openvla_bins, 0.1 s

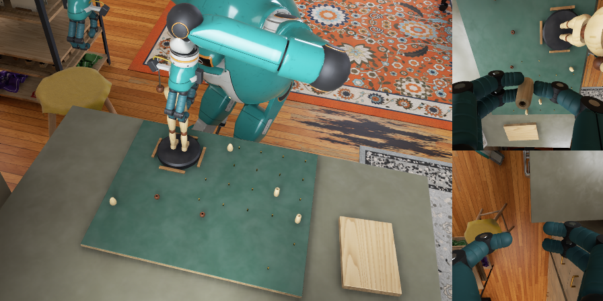R -396 -310 1226, -6 67 74, -21 72 -66, 35, tips 0 -27 129, 12 26 131, -12 25 131. L -99 -88 1003, -8 70 71, 34 -65 68, 10, tips 0 14 129, 12 -12 130, -12 -13 131. Base. Camera 990, 5 -66 -75

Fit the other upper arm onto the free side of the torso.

128 128 128 128 128 128 71 128 128 128 128 128 128 128 128 128 120 111 126 125 131 133 0 128 128 128 128 128 128 128 128 128 128 128 128
